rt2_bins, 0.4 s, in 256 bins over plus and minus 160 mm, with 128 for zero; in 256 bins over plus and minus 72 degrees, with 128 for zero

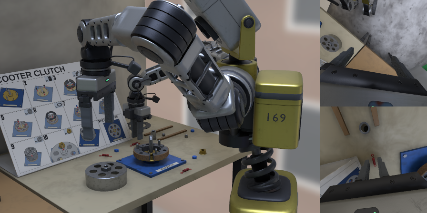R 447 -391 37, 0 0 -100, -85 53 0, 24. L 318 248 297, 0 0 -100, 0 100 0, 110. Base. Camera -76 1138 618, 26 -92 -28, -96 -27 -1

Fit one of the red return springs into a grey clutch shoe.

0 129 127 112 128 127 127 200 128 128 128 128 128 128 0 128 128 128
